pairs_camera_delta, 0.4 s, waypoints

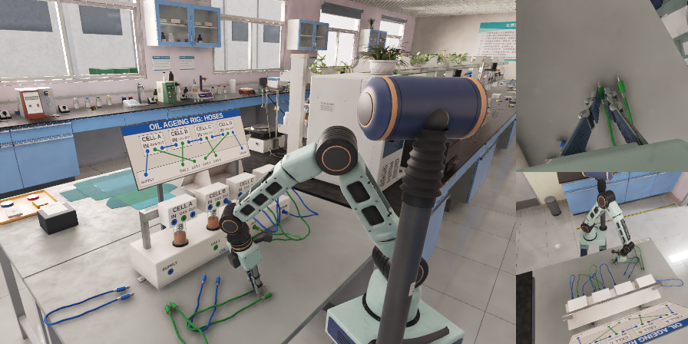R -4 364 1050, 24 84 49, 56 29 -77, 12. Base. Camera 727, 2 -94 -34

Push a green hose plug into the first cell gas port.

position x=-1 y=-65 z=-26 rotation rx=-4.9 ry=-1.6 rz=+4.0 grip=-6 | base forward=+0 left=+0 turn_left=+0.0
